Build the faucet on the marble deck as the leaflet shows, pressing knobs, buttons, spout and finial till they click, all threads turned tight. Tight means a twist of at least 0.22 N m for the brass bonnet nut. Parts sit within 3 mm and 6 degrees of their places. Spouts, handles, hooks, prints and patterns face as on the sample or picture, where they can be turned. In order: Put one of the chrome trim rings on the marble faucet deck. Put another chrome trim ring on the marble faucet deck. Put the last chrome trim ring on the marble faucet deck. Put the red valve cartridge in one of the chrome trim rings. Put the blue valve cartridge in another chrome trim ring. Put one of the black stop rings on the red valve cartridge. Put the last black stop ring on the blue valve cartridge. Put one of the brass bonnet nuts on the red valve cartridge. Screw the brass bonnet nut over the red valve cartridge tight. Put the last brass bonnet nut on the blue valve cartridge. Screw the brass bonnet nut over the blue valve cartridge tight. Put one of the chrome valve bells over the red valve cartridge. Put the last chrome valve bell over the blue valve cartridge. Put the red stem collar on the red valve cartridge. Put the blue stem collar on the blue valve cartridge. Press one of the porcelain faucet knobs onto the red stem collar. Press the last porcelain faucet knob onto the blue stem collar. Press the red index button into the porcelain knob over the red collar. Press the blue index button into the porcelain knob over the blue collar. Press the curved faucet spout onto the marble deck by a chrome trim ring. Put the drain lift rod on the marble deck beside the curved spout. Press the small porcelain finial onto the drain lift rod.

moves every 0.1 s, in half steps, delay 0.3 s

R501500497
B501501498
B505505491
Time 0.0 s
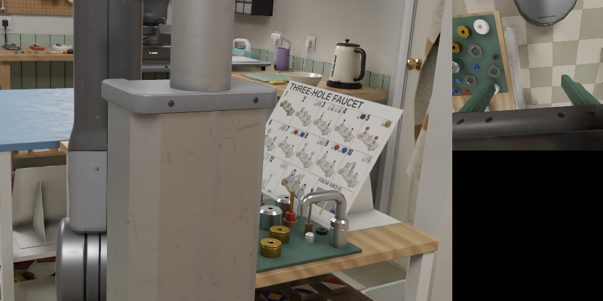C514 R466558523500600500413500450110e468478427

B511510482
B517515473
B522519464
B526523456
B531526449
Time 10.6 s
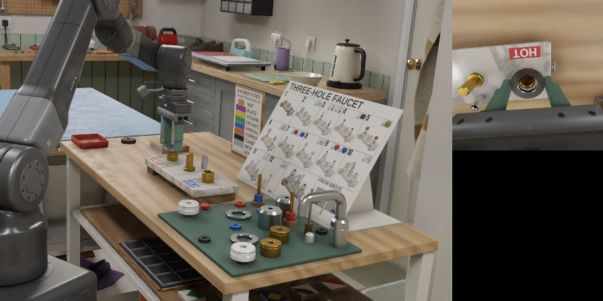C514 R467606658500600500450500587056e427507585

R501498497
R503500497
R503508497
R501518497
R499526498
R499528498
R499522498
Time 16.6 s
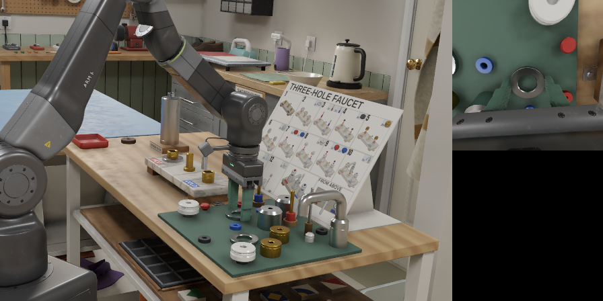C514 R511622578500600500459500591055e452497552

R497480503500500500490
R492458512
R479444534
R467440555500498500500
R458446571500496500500
R454454577500494500500
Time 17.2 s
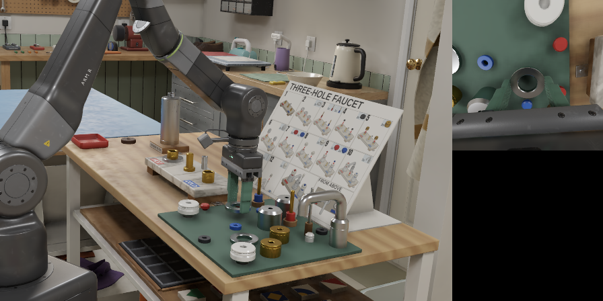C514 R510616580500600500459500591054e450495551

R453462580
R454464583502496499500
R453470584502494499500
R451474585
R451480585501496502500
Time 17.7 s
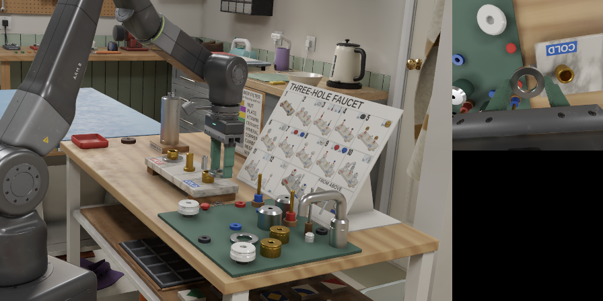C514 R499603601500600499455501590054e440492554

R453484584501494502500
R453492584
R455500579502498499500
R466512558
R480518533
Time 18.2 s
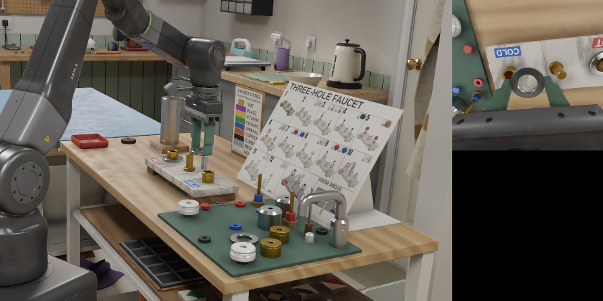C514 R487598624500600499451501587054e433494563

R492512512
R497502503
R499498498
hold
hold
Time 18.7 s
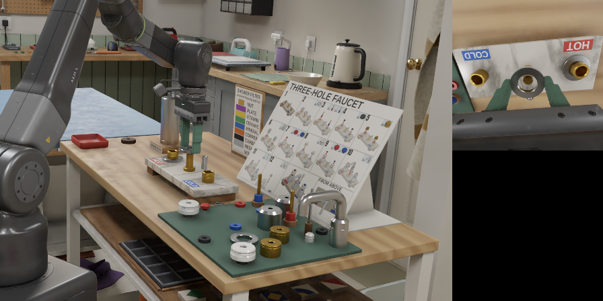C514 R480601636500600500451500587054e431498571

R502500499
R502504499
R500512500
R499520498
R499530498
R499536498
R499536498
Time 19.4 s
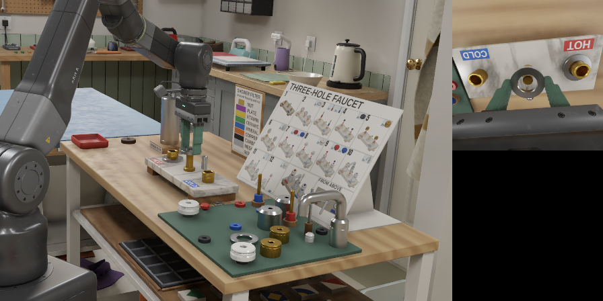C514 R481602636500600500451500587054e432498572

R499532498
R499526498
R499518498
hold
R499502496
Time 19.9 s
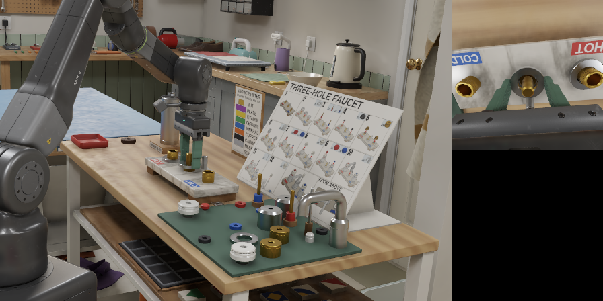C514 R481611636500600500451500587054e433501575

hold
hold
R499502498500500500516
hold
hold
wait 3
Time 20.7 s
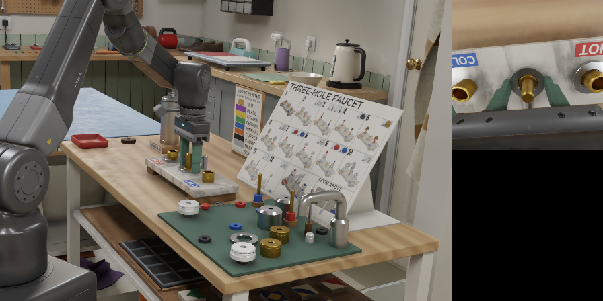C514 R481614636500600500451500587063e434502576

R499486496
R500462496
R505438485
R511420468
R517420444500502500500
R526436422500506500500
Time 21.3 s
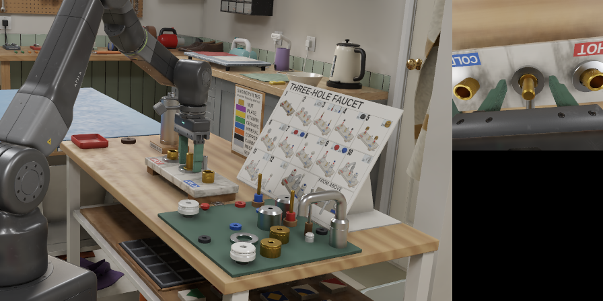C514 R481611636500600500451500587070e433501575

R533460406500508500500
R535478401500508500500
R537490399498510501503
R537500399498510501500
R536510397500510500500
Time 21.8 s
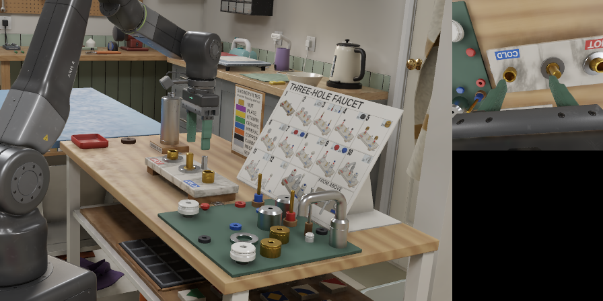C514 R487593619500600500454500589070e431491559

R534514397499512498500
R535518399499512498500
R534524402500510500500
R534528402498510501500
R534530402497510499500
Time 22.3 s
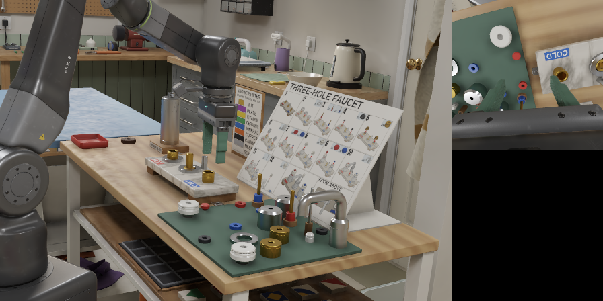C514 R497594592500600500463500593073e433486546

R534534404499508498500
R532538404500508500500
R531544407
R531548411497504499500
R524546427
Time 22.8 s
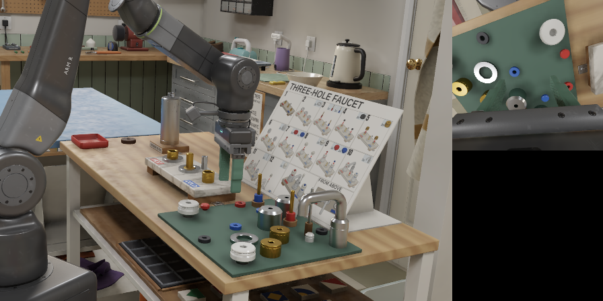C514 R506602565500600500471500596073e439486538

R514540452
R508528476
R501512491
hold
hold
